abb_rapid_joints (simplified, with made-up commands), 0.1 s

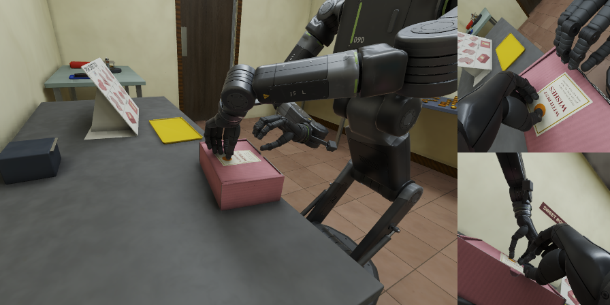R joints 27 20 -94 96 -76 -88 105, 397 -6 890, 91 4 -42, 42 2 91, 28, tips 15 25 124, 21 68 125, 4 68 125, -13 69 122, -27 71 109. L joints 69 15 -88 58 108 -56 -65, 510 -5 868, 0 -1 -100, 9 100 -1, 18, tips 16 -33 122, 21 -66 124, 4 -66 124, -12 -70 122, -27 -72 109. Torso joints 372. Base. Camera 745 516 1143, -38 -82 -43, -92 40 5
T_ROB_R: MoveAbsJ [27.2,20.1,-94.0,95.7,-76.5,-87.8,105.1], v10, fine, tool0;
T_ROB_R: g_MoveTo 27.9;
T_ROB_R: Set_thumb [14.9,25.4,124.3];
T_ROB_R: Set_index [21.0,68.3,125.3];
T_ROB_R: Set_middle [3.9,68.3,125.0];
T_ROB_R: Set_ring [-12.6,68.7,121.6];
T_ROB_R: Set_little [-27.3,70.6,109.0];
T_ROB_L: MoveAbsJ [69.1,15.4,-87.6,58.4,108.5,-56.0,-64.9], v10, fine, tool0;
T_ROB_L: g_MoveTo 17.9;
T_ROB_L: Set_thumb [15.8,-32.9,122.4];
T_ROB_L: Set_index [20.9,-65.8,124.3];
T_ROB_L: Set_middle [4.4,-65.9,123.9];
T_ROB_L: Set_ring [-12.3,-69.8,121.7];
T_ROB_L: Set_little [-27.4,-71.7,109.0];
Set_torso [371.5];
Set_base [0.0,0.0,0.0];

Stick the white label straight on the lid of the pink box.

T_ROB_R: Set_thumb [14.7,25.4,124.2];
T_ROB_R: Set_index [21.1,68.4,125.2];
T_ROB_R: Set_middle [4.4,68.1,125.2];
T_ROB_R: Set_ring [-12.5,68.5,121.8];
T_ROB_R: Set_little [-27.4,70.8,109.0];
T_ROB_L: MoveAbsJ [68.8,15.3,-87.8,58.0,108.3,-56.0,-65.1], v40, fine, tool0;
T_ROB_L: g_MoveTo 28.3;
T_ROB_L: Set_thumb [14.8,-23.9,124.4];
T_ROB_L: Set_index [21.0,-69.8,125.3];
T_ROB_L: Set_middle [3.4,-69.9,124.9];
T_ROB_L: Set_little [-27.4,-71.6,109.0];
Set_base [-0.1,0.0,0.0];
